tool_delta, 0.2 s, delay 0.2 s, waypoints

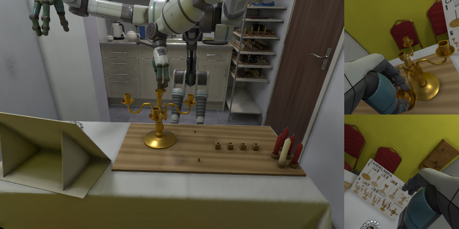R -470 81 900, 0 100 0, -16 0 -99, 119, tips 21 -14 152, 30 130 154, 6 130 154. L -51 325 953, 0 100 -4, -35 4 94, 16, tips 22 -39 153, 34 -75 154, 8 -76 154. Base. Camera 565, 1 46 89, 100 -1 0

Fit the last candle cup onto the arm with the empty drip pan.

R501500499500500500500i500500500m500500500 L499500500500501560486t502475491i498513495m501512494 B500500500
